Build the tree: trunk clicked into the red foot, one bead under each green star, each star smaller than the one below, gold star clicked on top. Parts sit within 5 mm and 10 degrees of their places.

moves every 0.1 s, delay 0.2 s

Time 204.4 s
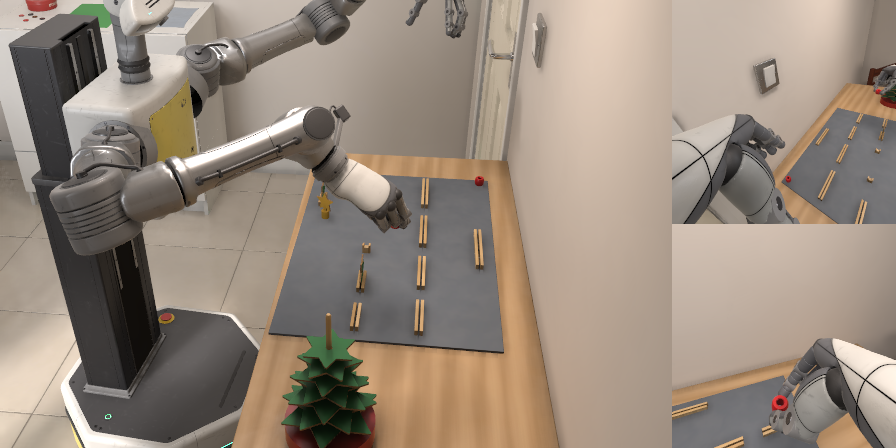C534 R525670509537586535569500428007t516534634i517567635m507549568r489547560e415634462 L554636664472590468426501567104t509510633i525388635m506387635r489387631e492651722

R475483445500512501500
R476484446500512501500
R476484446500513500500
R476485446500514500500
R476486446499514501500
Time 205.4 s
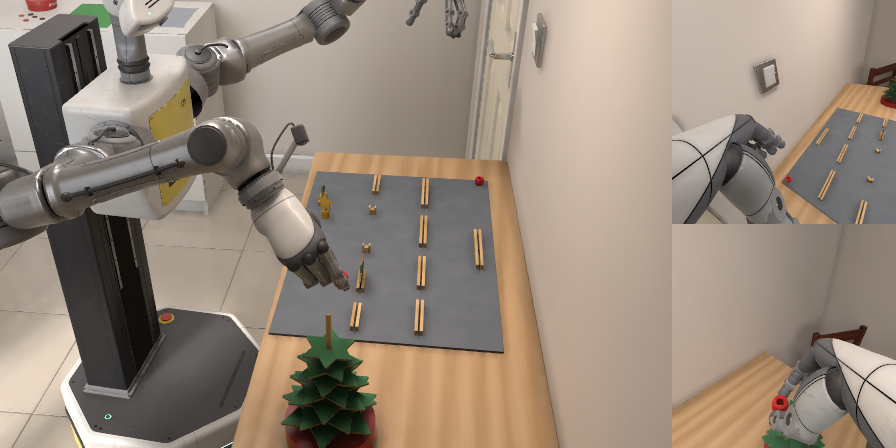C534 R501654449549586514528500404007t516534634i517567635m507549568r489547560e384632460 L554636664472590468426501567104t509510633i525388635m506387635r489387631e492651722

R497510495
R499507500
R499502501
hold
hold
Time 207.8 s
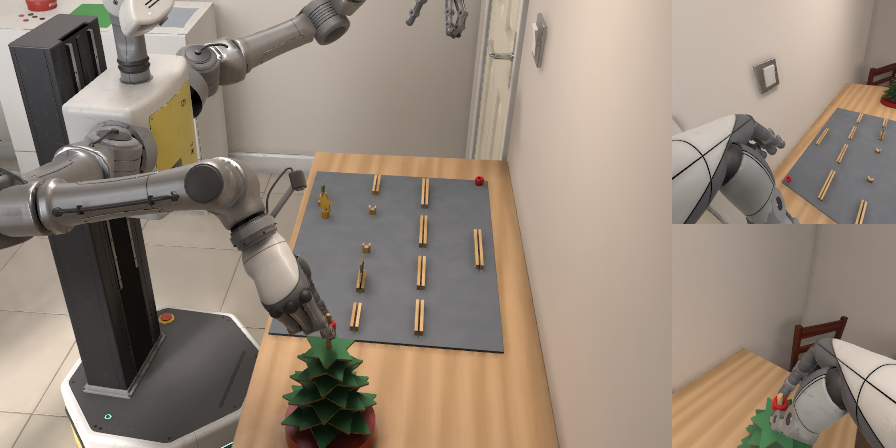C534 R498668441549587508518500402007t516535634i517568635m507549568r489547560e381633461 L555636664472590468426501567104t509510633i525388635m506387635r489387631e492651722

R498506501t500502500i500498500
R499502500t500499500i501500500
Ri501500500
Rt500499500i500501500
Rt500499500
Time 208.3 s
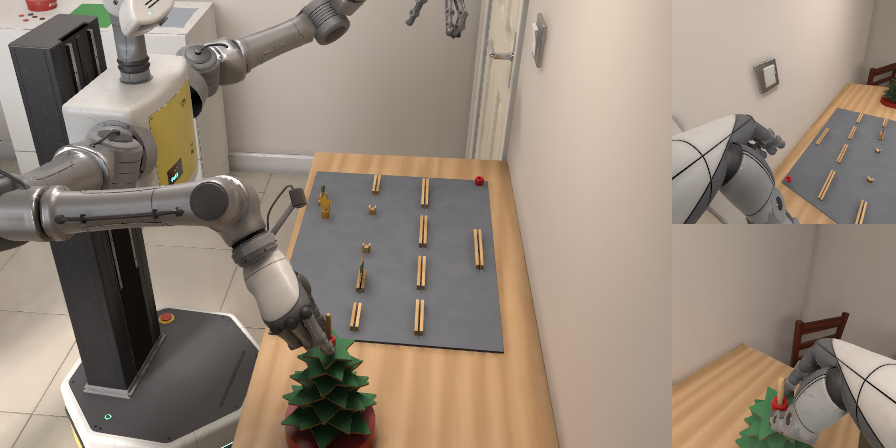C534 R498675441549587509518500402008t516534634i516569635m507549568r489547560e381634460 L554636664472590468426501567104t509510633i525388635m506387635r489387631e492651722

Rt500498500i500502500
hold
Rt500497500i500501500m500499504r500498503
Ri499501500m500498507r500497507
R498498501i499501500m500498508r500497507
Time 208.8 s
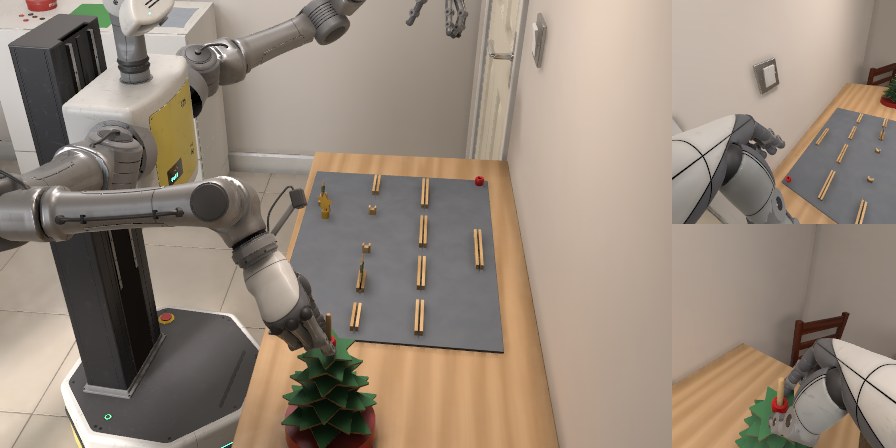C534 R498675441549587509517500402012t515531634i517571635m507549568r489547560e381634460 L554636664472590468426501567104t509510633i525388635m506387635r489387631e492651722

R494494500t500499500m500498505r500499506
R488489500i500501500m499499503r500500504
R483485504500497499500m499500502r500500503
R481485511500494499500t500501500i500499500m499502504
R484490522500489500500t501504500i500496500e481500505
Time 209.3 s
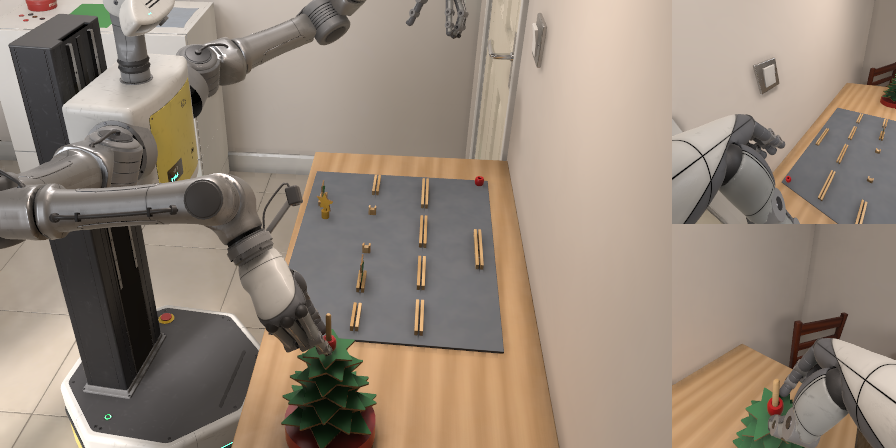C534 R496673441549587508517500402013t515529634i516572635m507545577r489544569e378633461 L555636663472590468426500567104t509510633i525388635m506387635r489387631e492651722

R490497532500484501500m500501502e484501504
R497503541500480500500t501504500i500495500e488501503
R501509548500478500500t500502500i500498500e493502501
R506513552500478500500t500506498i500493498m500500497r500500498
R510515554500478499500t500501500i500499500m500501500r500500501
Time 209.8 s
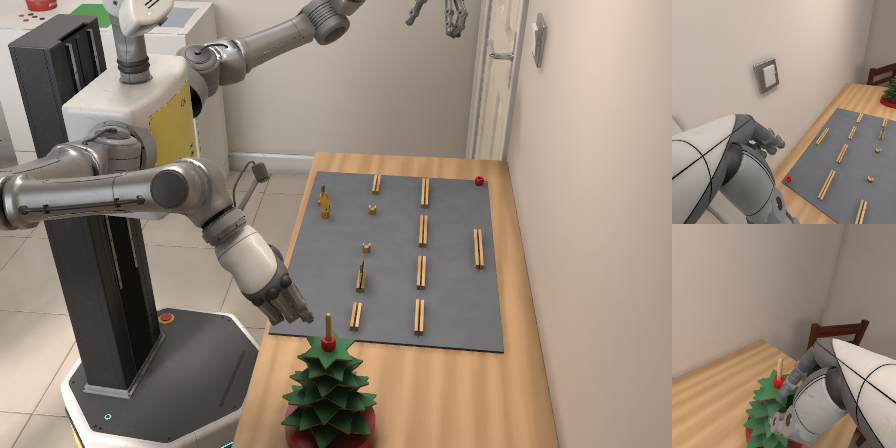C534 R489670454546587519540499408009t516533634i517569635m507547580r489543571e368632464 L554636664472590468426500567104t509510633i525388635m506387635r489387631e492651722

R513518555500478499500t500501500i500498500m500500501r500500501
R515519555500478499500t500504499i501495499m500500498r500501498
R517520554500479500500t500498500i500501500m500500501r499500500
R519521553500479499500t499498501m500500501r500500501
R521522552500479499500i499504501
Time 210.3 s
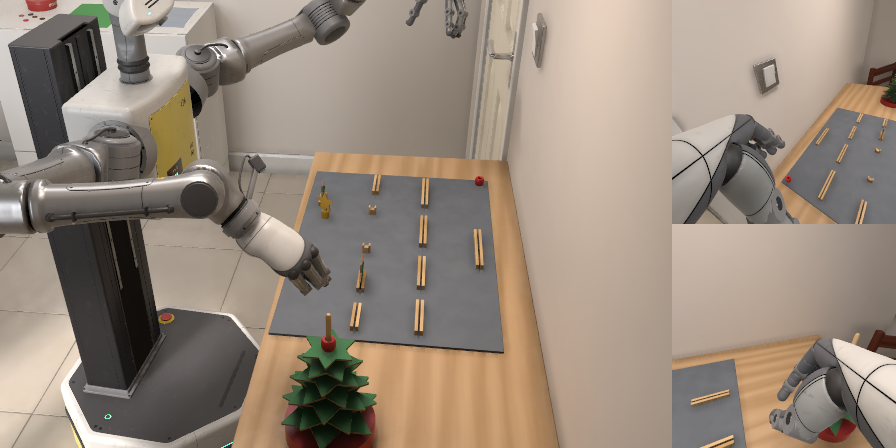C534 R494678483536587534572497431003t516537633i517564635m507547579r489544571e372633462 L555636664472590468426500567104t509510633i525388635m506387635r489387631e492651722

R522523551500479499500
R523523549501479499500
R523522546501480499500
R520520538500483498500e542511498
R517517530500486498500
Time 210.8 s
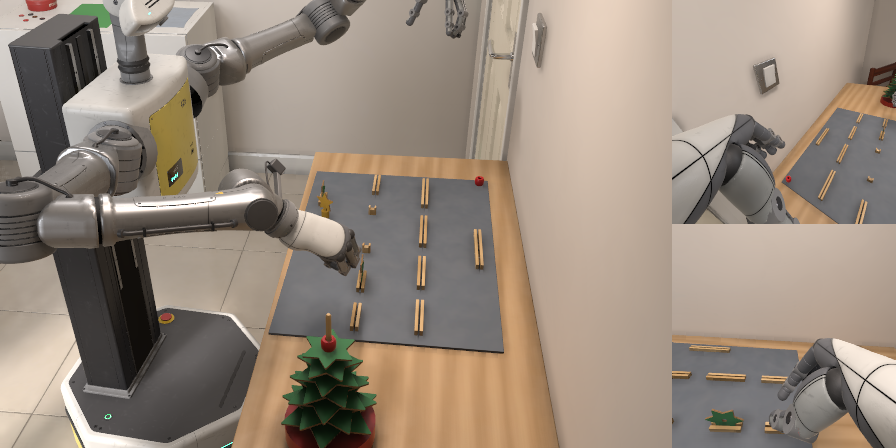C534 R504690511521587545593496464006t516535634i517566635m507547580r489544571e393637459 L555636664472590468426501567104t509510633i525388635m506387635r489387631e492651722

R511513521500491499500
R507509513500496499500
R503504506
R500501502
hold
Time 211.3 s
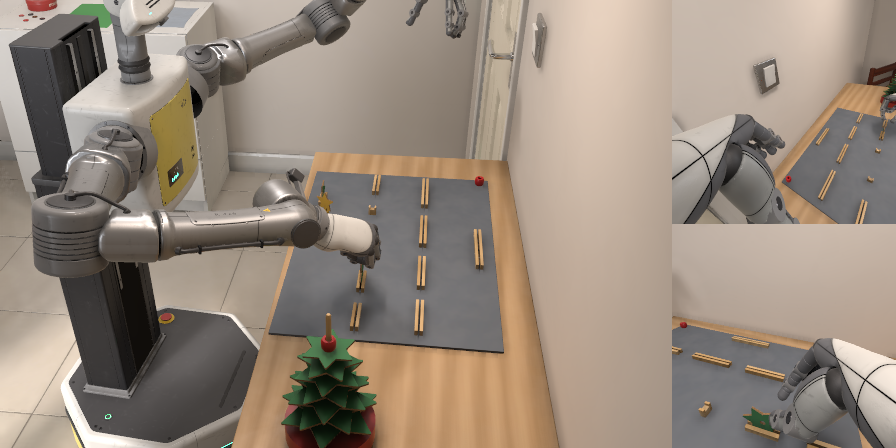C534 R512699526512587548599494485006t516535634i517566635m507547580r489544571e409642459 L555636664472590468426501567104t509510633i525388635m506387635r489387631e492651722

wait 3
R499500500
hold
hold
R499499500
hold
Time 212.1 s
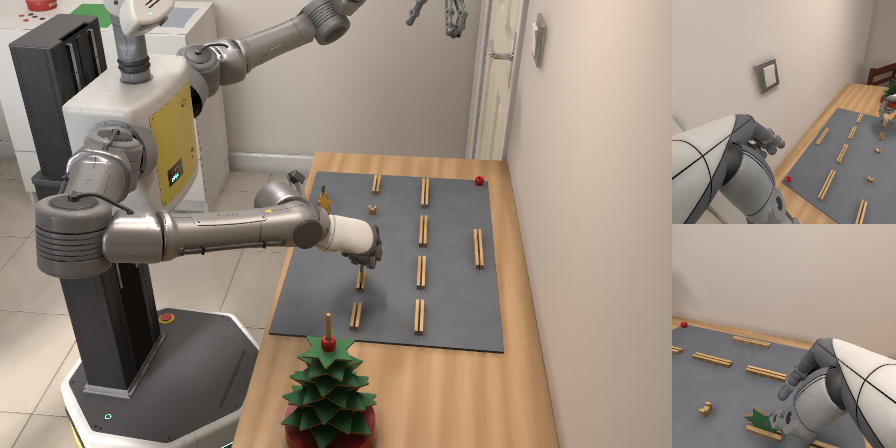C534 R512700526513587548599494485006t516535634i517566635m507547580r489544571e409642459 L555636664472590468426501567104t509510633i525388635m506387635r489387631e492651722

hold
R499506502
R500512504
R500515505
R500515504t500502500i500499500
R499510503500500500500t501506500i500496500
R499505502
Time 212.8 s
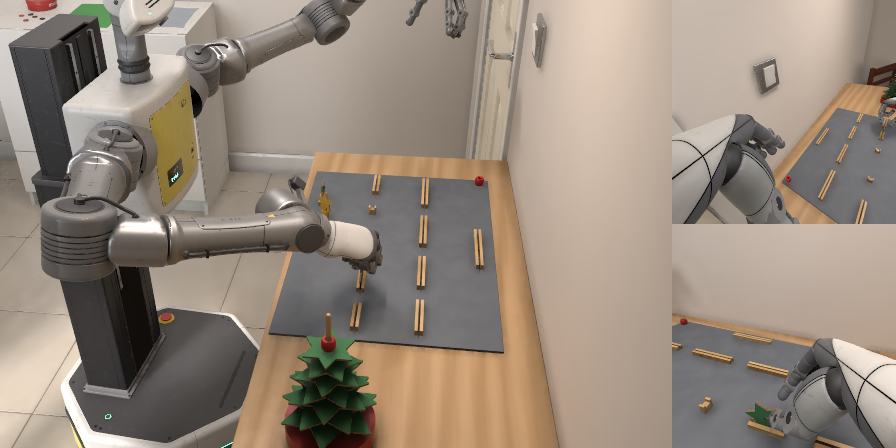C534 R513704527513587548599494485006t516535634i517566635m507547580r489544571e411643459 L555636664472590468426501567104t509510633i525388635m506387635r489387631e492651722

R499502501t501505500i501496500
R500501501t501504500i501496500
Rt501504500i501496500
R499500500t501504500i500496500
Rt500499500i500495500
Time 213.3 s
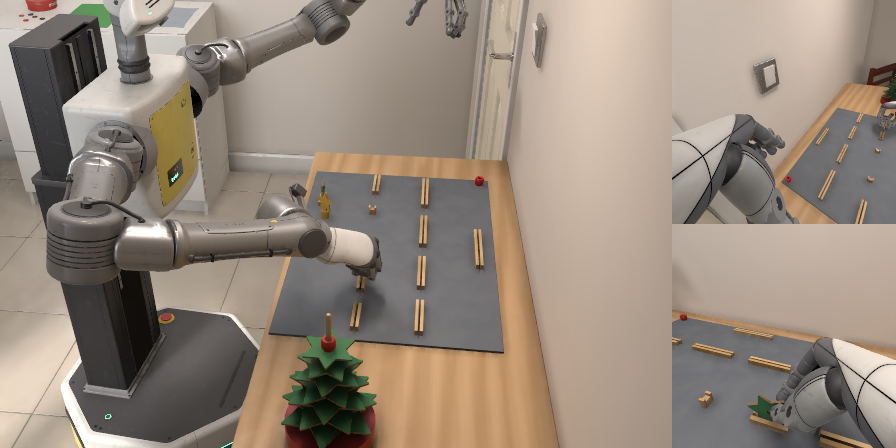C534 R513708528513587548599494485000t517541634i517562635m507547580r489544571e412645459 L554636664472590468426501567104t509510633i525388635m506387635r489387631e492651722

Rt501506498i501494498r500500499
Rt502517494i503484493m500500497r500500497
Rt503528488i504477488
R499498501t503528487i505475487m500500496r500500497
R499491501t503528487i505473486m500500497r500500497
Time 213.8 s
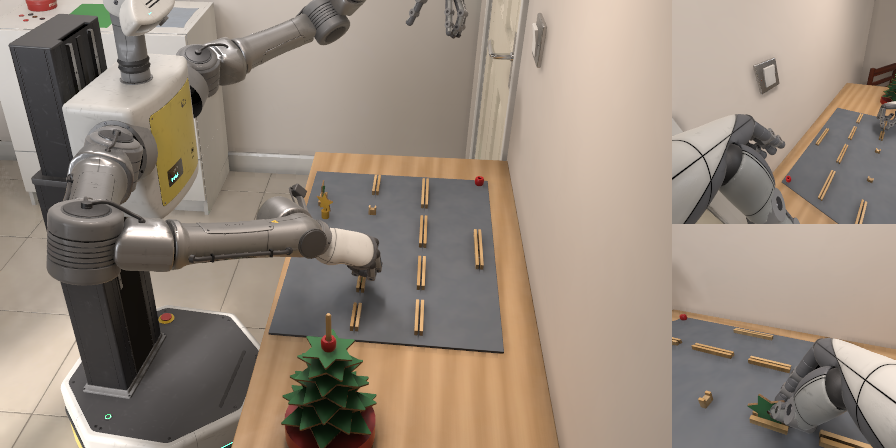C534 R513708528513587548599494485000t517543634i518558636m507547579r489544570e412645459 L555636664472590468426501567104t509510633i525388635m506387635r489387631e492651722

R498484499501501501500t503527487m500500497r500500497
R494480494504506503500t503527488m500500497r500500497
R489479487507512506500t503527487m500500497r500501497
R482475475511518509500t503527487m500500497r500501497
R475473465514522511500t503527487m500500497r500501497
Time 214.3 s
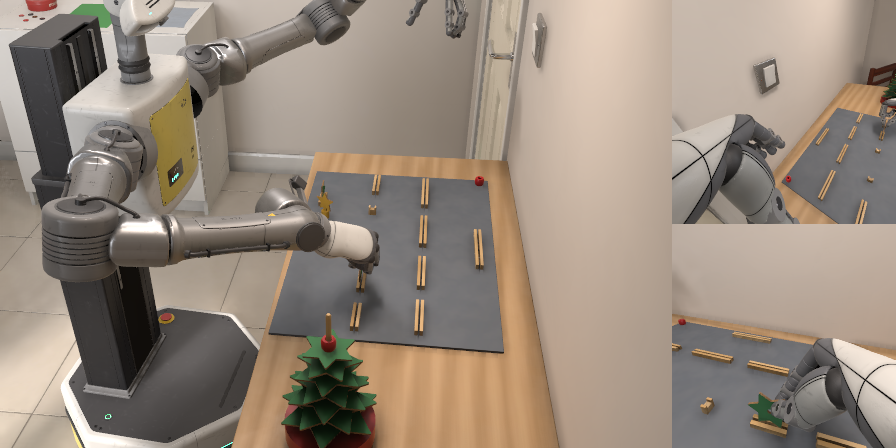C534 R512703527512586550598497481000t518545634i518558635m507547574r489544565e410643458 L555636664472590468426501567104t509510633i525388635m506387635r489387631e492651722

R472472458515522512500t502527487m500500497
R472471454516521511500t502527488m500500497r500501498
R474472450517521510500t502527488m500501498
R476473448518520510500t502527487m500501498r499501499
R479474446519519510500t502527487
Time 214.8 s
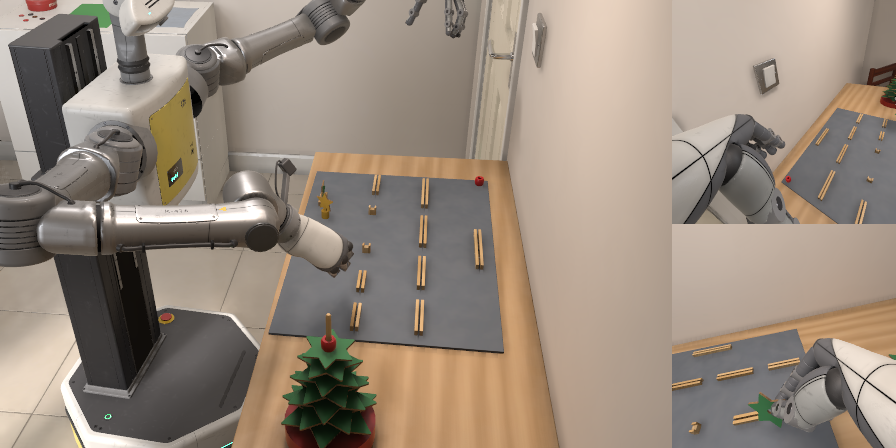C534 R500688508519574564582524448000t518545634i518558635m507548569r489545561e388637459 L554636664472590468426501567104t509510633i525388635m506387635r489387631e492651722

R481475445519518510500t502527487
R484476445520518510500t502527487
R487477445521518509500t502527488
R490478444522517510500t502526488
R493480444522516511500t502526488
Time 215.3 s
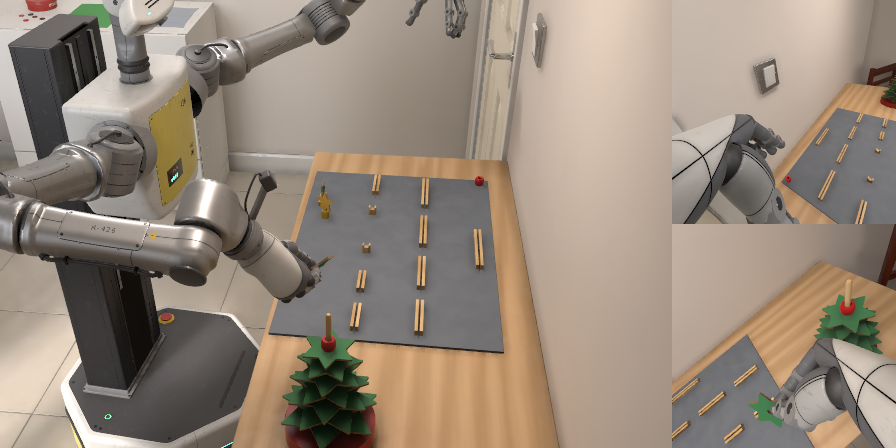C534 R491675483531556577556554438000t518545634i518558635m507549568r488546560e373634462 L554636664472590468426501567104t509510633i525388635m506387635r489387631e492651722

R498483447523515511500t502527487
R501485450524515511500t502527487
R505489455524513512500t502527488e540511492
R507491461523512512500t502526488
R509493471521510511500t502526488
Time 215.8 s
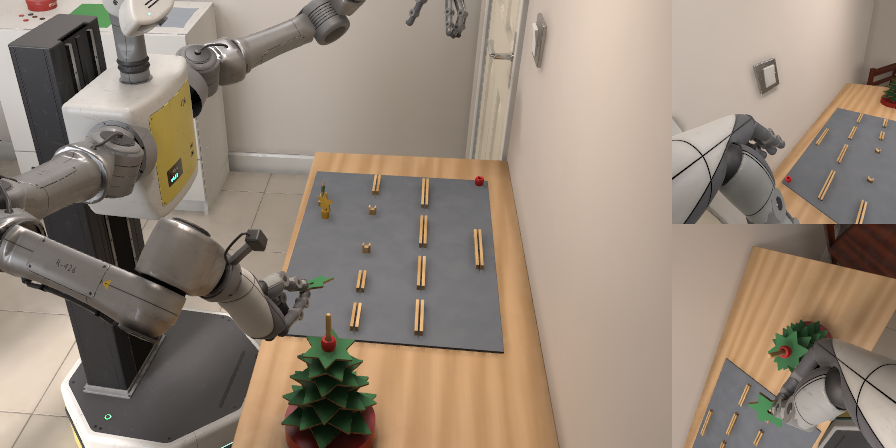C534 R489662450549527583521588458000t518545634i518558635m507549568r488546560e381636460 L555636663472590468426501567104t509510633i525388635m506387635r489387631e492651722

R508498479518508511500t502527488
R506503488513505508500t502527488
R503507496507503504500t502527488
R500505501503501502500t502527487
R499501502t502527487
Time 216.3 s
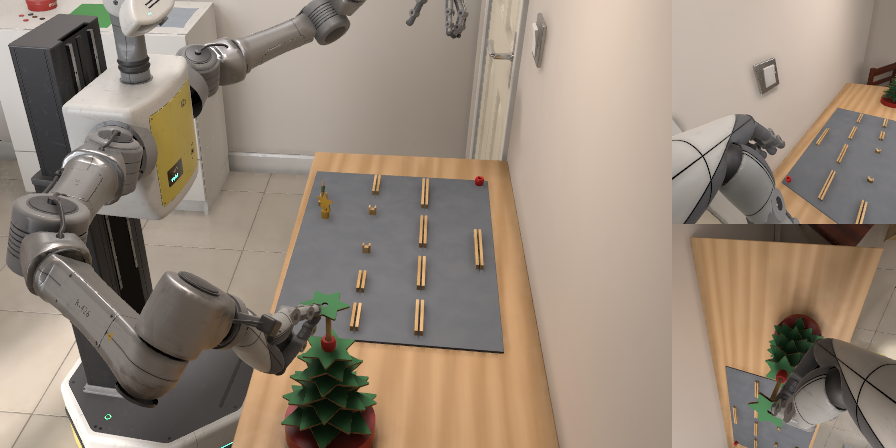C534 R493659435559510580498599489000t518545634i518558635m507549568r488546560e401642458 L555636663472591468426501567104t509510633i525388635m506387635r489387631e492651722

R500499502500500500500t502527488
R500499501t501526488
Rt501526488
R500500501t501526488
R501500501t501526488
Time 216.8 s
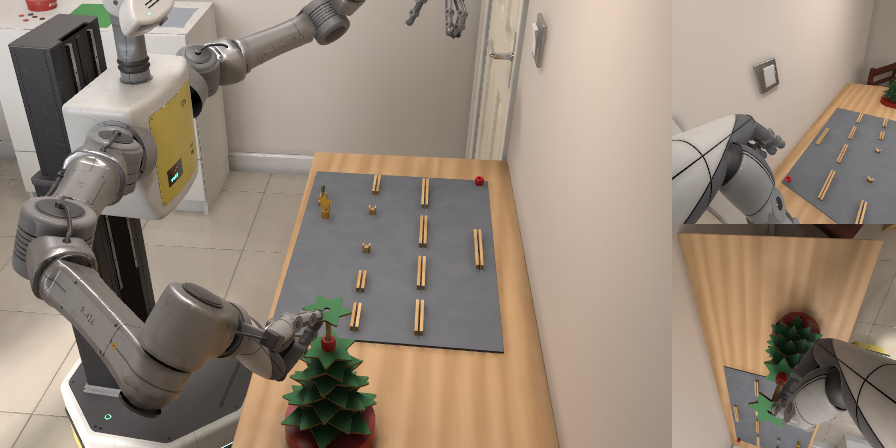C534 R494661435560508580495600494000t518545634i518558635m507549568r488546560e402643457 L554636663472590468426500567104t509510633i525388635m506387635r489387631e492651722

R501500501t501526488
R500501502t501526488
R499503502t501526488
R498505501t501526488
R499505501t501526488
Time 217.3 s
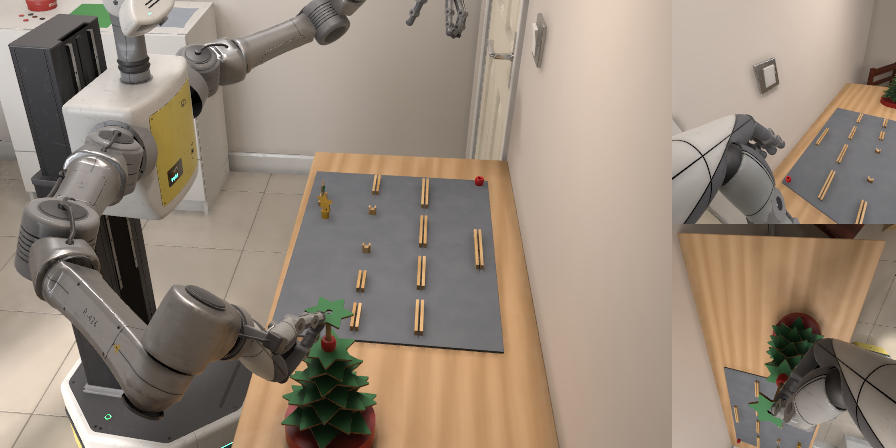C534 R495662435560508580495600494000t518545634i518558635m507549568r488546560e403644457 L555636663472590468426500567104t509510633i525388635m506387635r489387631e492651722

R499504501t501526488
R499503502t501526488
Rt501526488
Rt501526488
Rt501526488
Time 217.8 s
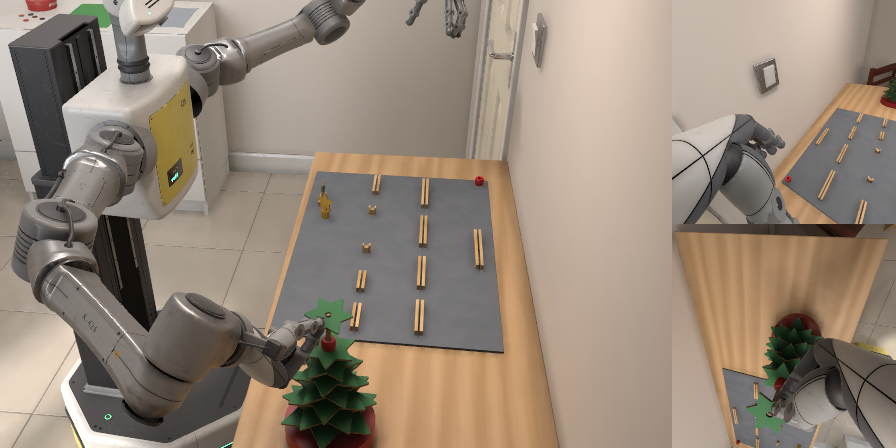C534 R494664435559507580496600494000t518545634i518558635m507549568r488546560e402644457 L554636664472590468426501567104t509510633i525388635m506387635r489387631e492651722

R500499501t501526488
R500495501t501526488
R499492501t501526488
R499490501t501526488
R499491501t501526488
